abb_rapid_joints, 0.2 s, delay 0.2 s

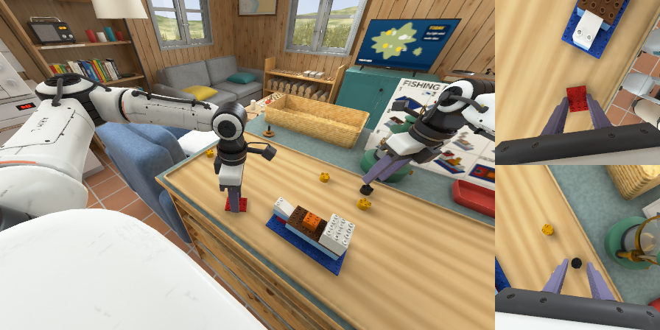R joints 98 1 -101 33 -72 80 -21, 656 -52 73, 12 15 -98, 78 -62 0, 46. L joints 104 64 -105 126 94 -85 3, 363 259 24, 0 0 -100, -85 -53 0, 44. Torso joints 274. Base. Camera 138 50 432, 61 45 -65, 59 -80 0
T_ROB_R: MoveAbsJ [98.1,1.4,-101.4,33.1,-72.2,80.3,-20.7], vmax, fine, tool0;
T_ROB_R: g_MoveTo 45.7;
T_ROB_L: MoveAbsJ [104.1,63.6,-105.2,125.7,93.7,-84.5,3.2], vmax, fine, tool0;
T_ROB_L: g_MoveTo 44.1;
Set_torso [274.0];
Set_base [0.0,0.0,0.0];

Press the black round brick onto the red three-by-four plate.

T_ROB_R: MoveAbsJ [98.1,1.4,-101.4,33.2,-72.2,80.3,-20.6], vmax, fine, tool0;
T_ROB_L: MoveAbsJ [104.9,63.6,-104.5,125.6,94.8,-85.5,3.2], vmax, fine, tool0;
T_ROB_L: g_MoveTo 25.6;
Set_base [0.0,-0.1,0.0];
